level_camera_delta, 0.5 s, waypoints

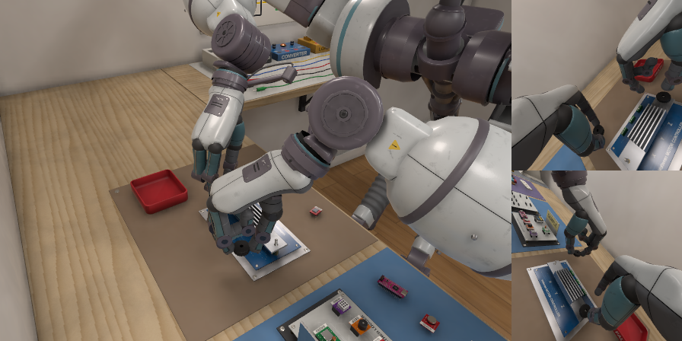R -58 395 535, -1 100 -3, -45 -3 -89, 17, tips 21 32 153, 23 84 155, 9 55 93. L -13 397 381, -3 100 -1, 99 3 17, 9, tips 22 -38 153, 24 -79 154, 9 -56 79. Camera 1322, 1 57 82, 100 -2 0

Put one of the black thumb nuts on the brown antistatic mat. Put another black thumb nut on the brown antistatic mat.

R512508507501510501501t500500500i500500500m500500500 L479518485500500500491t501489497i501510497m500500500
